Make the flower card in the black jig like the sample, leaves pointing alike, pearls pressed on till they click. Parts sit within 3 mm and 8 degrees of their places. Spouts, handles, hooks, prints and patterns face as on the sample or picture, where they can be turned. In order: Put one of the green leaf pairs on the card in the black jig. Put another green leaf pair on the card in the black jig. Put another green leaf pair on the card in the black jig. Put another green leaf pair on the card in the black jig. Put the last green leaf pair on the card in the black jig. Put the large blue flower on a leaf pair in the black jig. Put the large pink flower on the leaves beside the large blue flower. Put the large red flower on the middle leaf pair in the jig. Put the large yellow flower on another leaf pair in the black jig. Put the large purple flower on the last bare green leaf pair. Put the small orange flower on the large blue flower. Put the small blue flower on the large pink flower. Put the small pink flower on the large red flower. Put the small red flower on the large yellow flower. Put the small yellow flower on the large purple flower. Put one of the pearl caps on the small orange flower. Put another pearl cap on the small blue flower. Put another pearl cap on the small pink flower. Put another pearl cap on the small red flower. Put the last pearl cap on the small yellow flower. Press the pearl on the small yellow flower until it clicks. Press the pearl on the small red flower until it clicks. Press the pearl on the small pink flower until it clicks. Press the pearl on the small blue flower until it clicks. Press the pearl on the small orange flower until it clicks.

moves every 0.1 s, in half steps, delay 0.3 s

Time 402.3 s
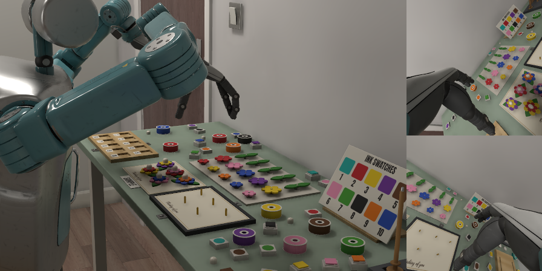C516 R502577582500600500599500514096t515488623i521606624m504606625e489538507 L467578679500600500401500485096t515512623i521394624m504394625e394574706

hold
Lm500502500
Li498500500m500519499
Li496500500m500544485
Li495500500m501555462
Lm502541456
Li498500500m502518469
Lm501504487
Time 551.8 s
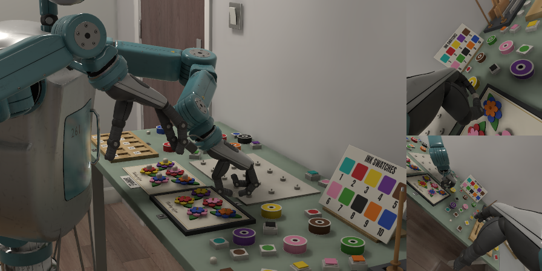C516 R477573499500600500591500542096t515488623i521606624m504606625e400551452 L518627581500600501400500497004t518468607i518442608m507457572e496564652

hold
hold
L502504500498500502500
L502508500
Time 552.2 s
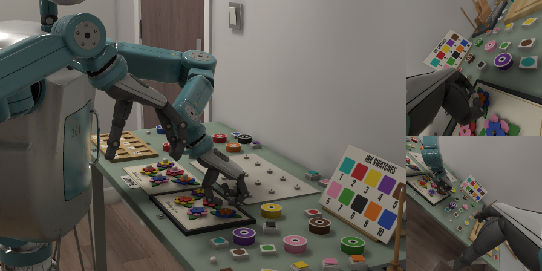C516 R477573499500600500591500542096t515488623i521606624m504606625e400551452 L514631580500600501400500509004t518468607i518442608m507457572e496566653

L500508500
L500508500
L500506500
L502506500
L500506500
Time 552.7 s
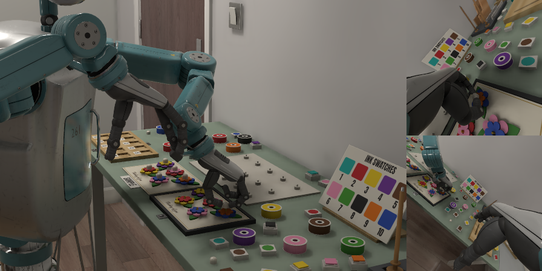C516 R477573499500600500591500542096t515488623i521606624m504606625e400551452 L514632580499600500400499510004t518468607i518442608m507457572e496567653

L500504500
L500502500
hold
hold
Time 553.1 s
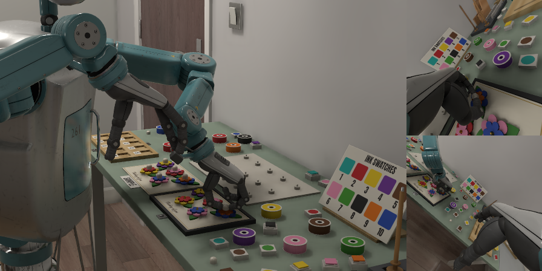C516 R477573499500600500591500542096t515488623i521606624m504606625e400551452 L514633580500600500400500509004t518468607i518442608m507457572e496568653

hold
Li500501500
Lt500501500i500499500
Lt500502500i500498500
Lt500503501i500498500
Lt500503500i500497500
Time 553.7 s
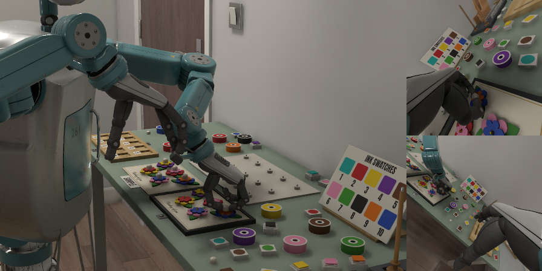C516 R477573499500600500591500542096t515488623i521606624m504606625e400551452 L514634580500600500400500509004t518468607i518442608m507457572e496568653

Lt499505500i499493499m500500501
Lt499502499
Li499496500m500500502
Lt500499500
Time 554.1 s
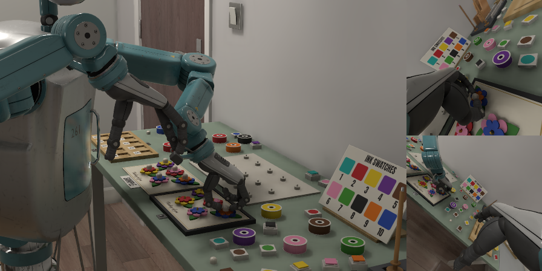C516 R477573499500600500591500542096t515488623i521606624m504606625e400551452 L514634580500600500400500509008t518471607i518439608m506457572e496568653

hold
L500496500
L500490500
L500482500
L500476498500502500500
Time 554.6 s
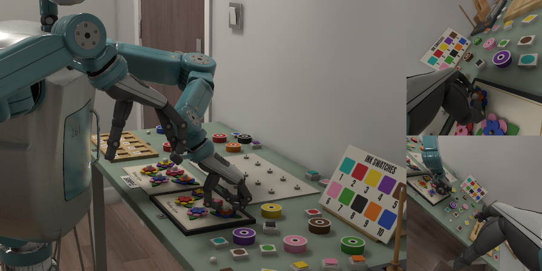C516 R477573499500600500591500542096t515488623i521606624m504606625e400551452 L514634579500600500400500509013t517473607i517433608m506457574e496568653

L498466490498510500500
L497456476500520500500
L496456456500530500500e505468484
L494464438500536500500e505470470
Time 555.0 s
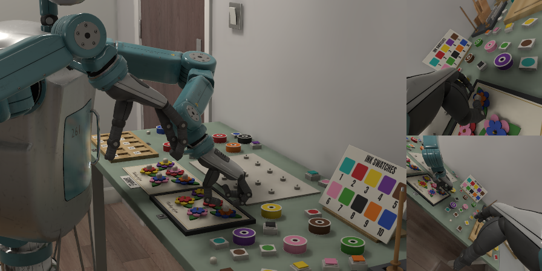C516 R477573499500600500591500542096t515488623i521606624m504606625e400551452 L514630579500600500400500510013t517473607i517433608m506457574e496566654

L494480428500538500500e503482462
L493490424500540500500e501494458
L493496422498540500500e500498456
L493498422498540500500e498498452
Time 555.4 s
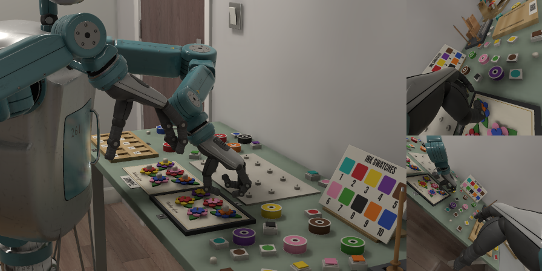C516 R477573499500600500591500542096t515488623i521606624m504606625e400551452 L513622571500600500404500529013t517473607i517433608m506457574e497560651

L493500422498540500500
L493500422498540500500
L491510422498540500500
L491522422500540500500
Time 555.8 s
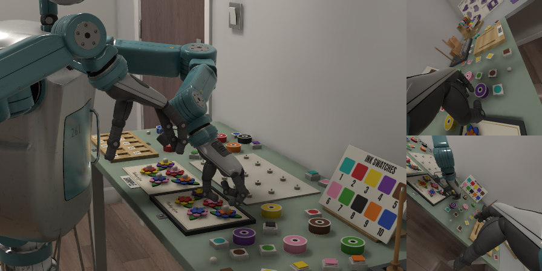C516 R477573499500600500591500542096t515488623i521606624m504606625e400551452 L512621555499600500417499555013t517473607i517433608m506457574e497559641

L493536426500540498500e482550445
L494544432498538498500e476568451
L496544450498532500500e473564461
L497532466498526500500e477546473
